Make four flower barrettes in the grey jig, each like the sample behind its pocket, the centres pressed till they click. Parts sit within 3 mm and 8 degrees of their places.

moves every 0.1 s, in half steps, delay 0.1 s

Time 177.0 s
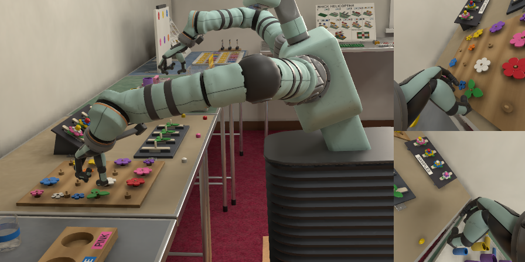C516 R474574694500600500400500496018t514518590i514560591m506536562e556532742 L436601510500600500581500441016t514480591i514440591m505463562e525543489

L502508501
L501526502499498502500
L499538504
L499538502
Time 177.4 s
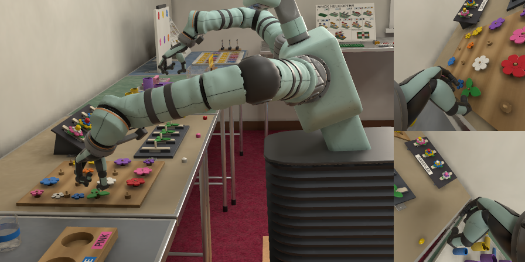C516 R474574694500600500400500496018t514518590i514560591m506536562e556532742 L436604510500600500582500442016t514480591i514440591m505463562e525544489

L502528501t500495499i500505500
L501514502
Lt500496500i501505500
Lt500498500i501505500
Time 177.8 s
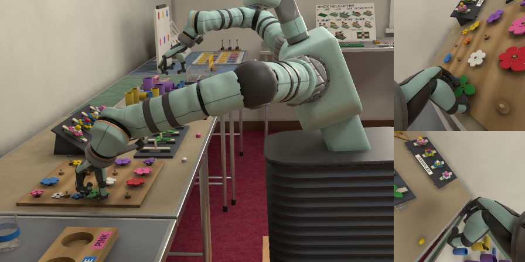C516 R474574694500600500400500496018t514518590i514560591m506536562e556532742 L436609511500600500581500442010t515477590i514444591m505463562e524546489

Li501505500
Lt500502500i500501500
Lt500500499i500502499m500500499
Lt500496498i500503498m500500497
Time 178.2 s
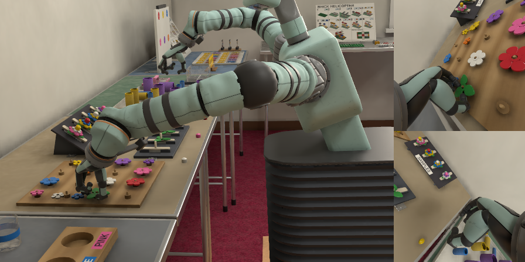C516 R474574694500600500400500496018t514518590i514560591m506536562e556532742 L436609511500600500582500442010t514477591i515447592m505463562e524546489

Lt500495498i500504498
Lt501495498i501506497m500500497
L502496501t501494499i501506498m500500497
L502488501
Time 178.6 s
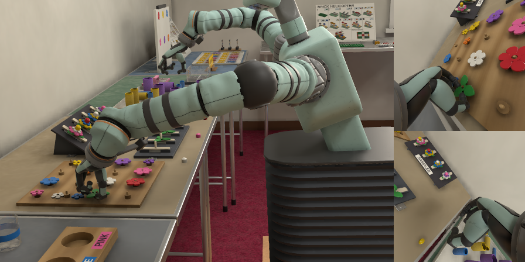C516 R474574694500600500400500496018t514518590i514560591m506536562e556532742 L436609511500600500582500442007t515475590i515448591m505463559e524546489

L502482501m500500497
L502478501t500495498
L504474507m500500498
L509472521t500497498i501504498m500500498
